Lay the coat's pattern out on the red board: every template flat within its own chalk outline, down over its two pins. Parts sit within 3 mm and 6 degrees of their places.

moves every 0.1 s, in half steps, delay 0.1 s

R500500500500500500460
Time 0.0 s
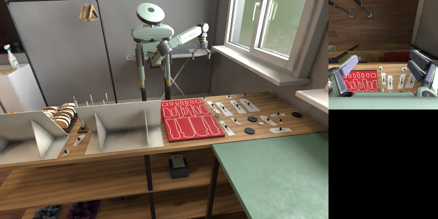C530 R569602643500600500599500510120e493571604

R501502494500500500460
R501508484500500500460
R502518464500500500460
R505528443500500500460
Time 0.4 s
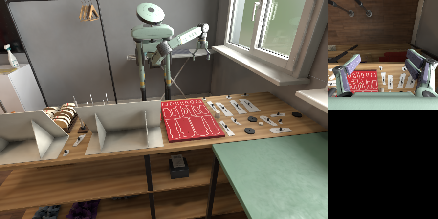C530 R569603641500600500599500510106e492571604

R508538424500500500460
R511544410500498500460
R510548406500498500460
R510550401500498500460
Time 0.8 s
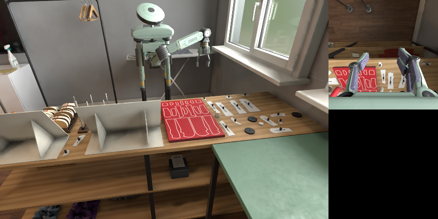C530 R571611625500600500599500511070e489577600

R509548404499498498463
R510548401
R511548403
R511548400498498501500
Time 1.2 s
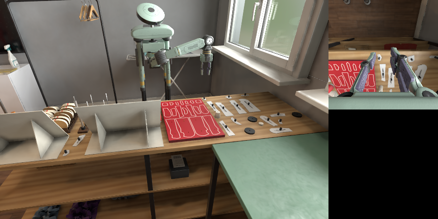C530 R573620607500600501599500512038e487585596

R510548406
R509548404
R510550401499498498500
R511548400
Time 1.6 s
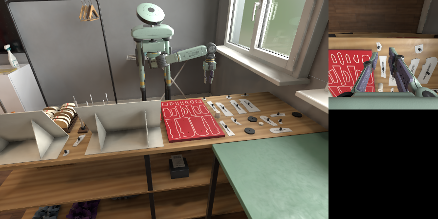C530 R575631584499600501599500513028e488591594

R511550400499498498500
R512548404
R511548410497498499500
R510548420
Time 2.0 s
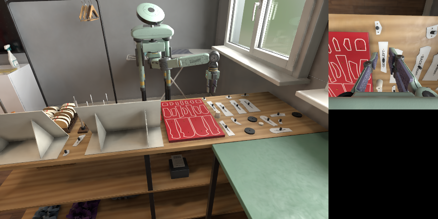C530 R578642564500600501599500514028e494597594

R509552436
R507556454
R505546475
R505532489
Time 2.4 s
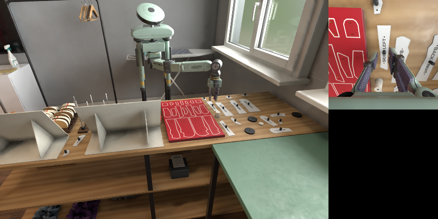C530 R579653552499600501599500515028e501603596

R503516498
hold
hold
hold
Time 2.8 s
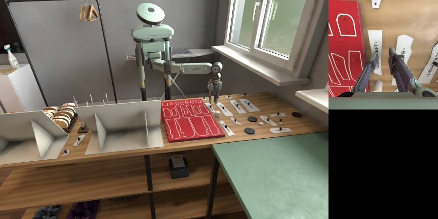C530 R579656551500600500599500515028e501605596

hold
R499500498
R492500491
R485500481
R479502473
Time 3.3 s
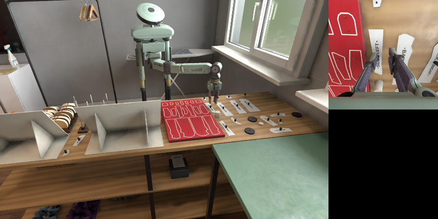C530 R578656550500600500599500515028e501605595

R478504471
R484508480
R493510493
R499508498
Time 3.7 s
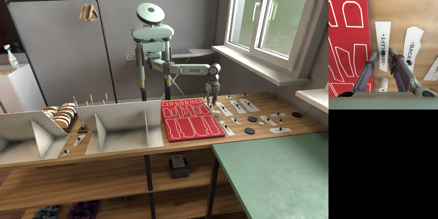C530 R575657545500600500599500515028e500605595

hold
hold
hold
R500512500
R501522502500500500492
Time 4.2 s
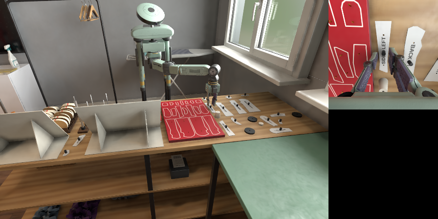C530 R575658545500600500599500515028e500606595

R500524500
R498518501
hold
R500504500
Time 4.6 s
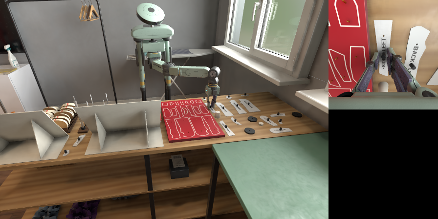C530 R575662546500600500599500515020e499608594

hold
R500500500500500500480
hold
hold
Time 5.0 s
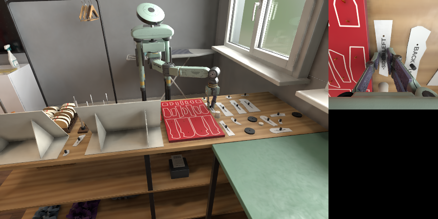C530 R575662545500600500599500515019e499608594

hold
hold
hold
hold
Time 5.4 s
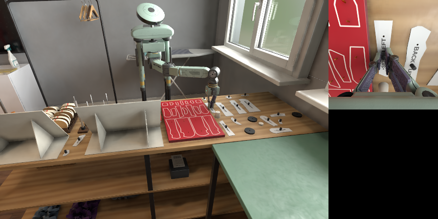C530 R575662545500600500599500515009e499608594

hold
R500494500
R500482500
R496462498
R487442495
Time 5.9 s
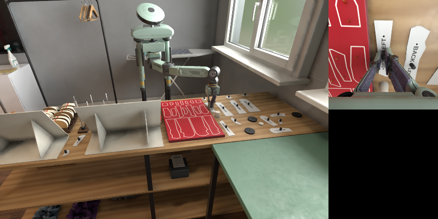C530 R575661545500600500599500515009e499607594

R468438488
R449448482
R429468474
R412486468500502500500
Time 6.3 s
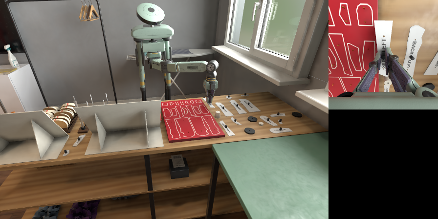C530 R569649543500600500599500515009e495601594

R406498465
R403502465502504499500
R414504470
R426508473501502502500
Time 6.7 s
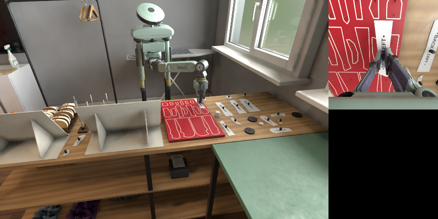C530 R550648536501600500599499513009e478601590

R446516479
R467530487
R484534494
R493526497
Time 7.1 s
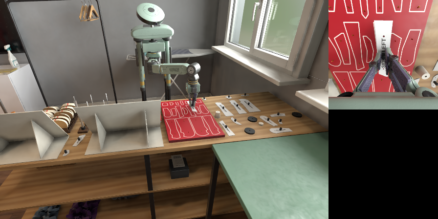C530 R538651531500600500599500513009e470602589

R497514499
hold
hold
hold
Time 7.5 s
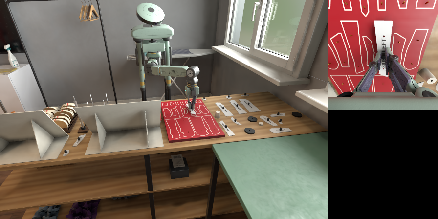C530 R537655531500600500599500512009e468604589

R500500500
R498504501
R498506501
R500510500
R500510500
R500510500
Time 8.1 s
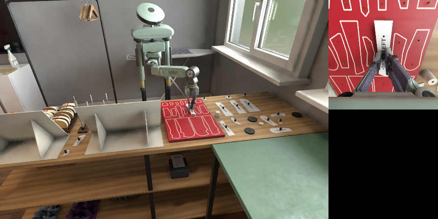C530 R537656531500600500599500512009e468605589

R500508500
R500506500
R500504500
hold
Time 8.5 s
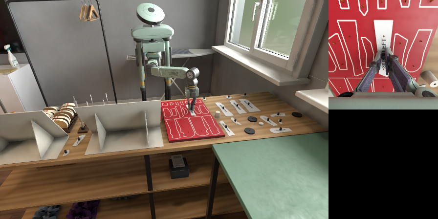C530 R537658531500600500599500512009e468606589

hold
R500502500500500500512
hold
hold
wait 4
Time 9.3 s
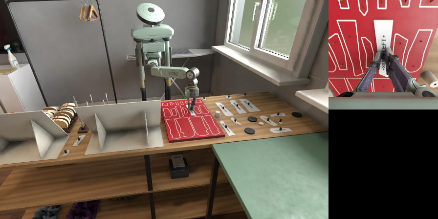C530 R537658531500600500599500512013e468606589

hold
R500492500
R500478500
R503462505500498500507
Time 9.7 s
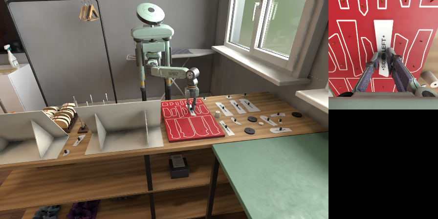C530 R537658531500600500599500512021e468605589

R510450515
R522456531
R535472554500498500500
R547490572
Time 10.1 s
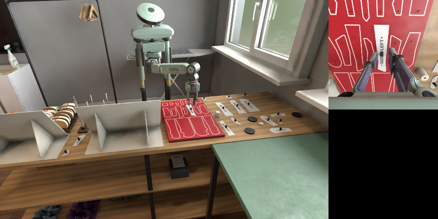C530 R539649534500600500599500513028e468601589

R556498585500496500500
R561500592500496500500
R564500599502494499500
R564500599502494499500
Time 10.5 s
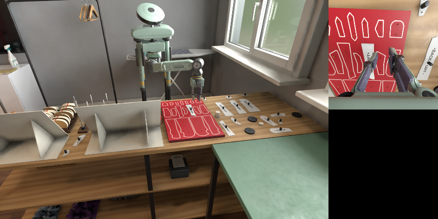C530 R548648548500600499599500515028e468600590

R562500593
R561504592500496500500
R554512582501496502500e537512501
R544526567503496501500e532520500
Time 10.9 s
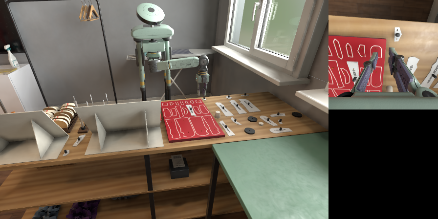C530 R562648571500600499598500519028e474599590

R531540549
R518544529
R509532513
R501516502
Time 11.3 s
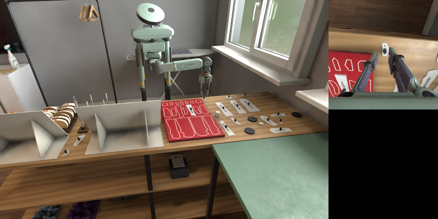C530 R569655582500600500598500521028e480603590

R500506500
R500502500
hold
hold
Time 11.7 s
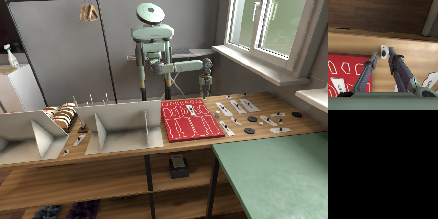C530 R569657583500600500598500521028e480604590

R501512497
R501522497500500500492
R502524499
R502516499499500498472
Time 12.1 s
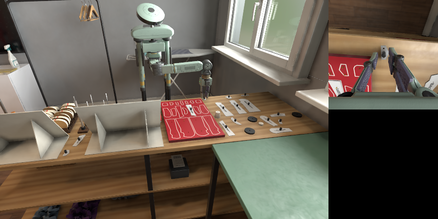C530 R570660582500600500598500521025e480605590

R500510500
hold
hold
hold
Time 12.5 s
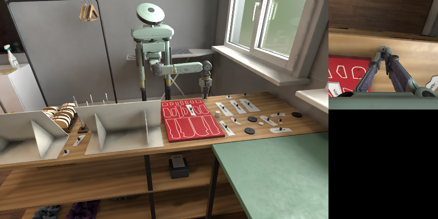C530 R570661582501600500598499521010e479606590

R500502500
R500500500
R500486500
R499470498
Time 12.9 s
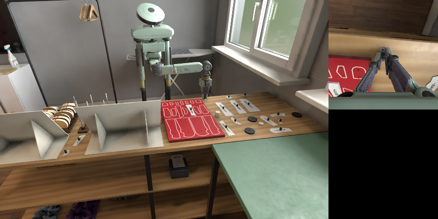C530 R570661582501600500598499521009e479606590

R492446496500510500500
R486434490500524500500
R482446488501544502500
R480468485501564502500
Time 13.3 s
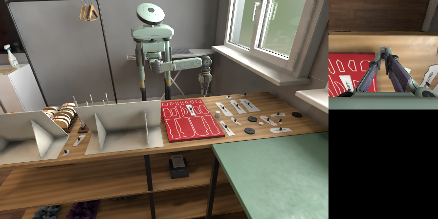C530 R568650581501600500600499509009e478601590

R479488483500578500500
R477496484500586500500
R478500486500588500500
R478500486500590500500
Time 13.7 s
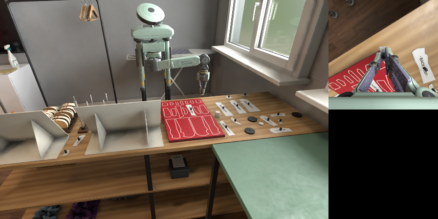C530 R563648578500600500589500455009e475598590

R477500484500592500500
R477500484500592500500
R477500484500590500500
R480500485500588500500
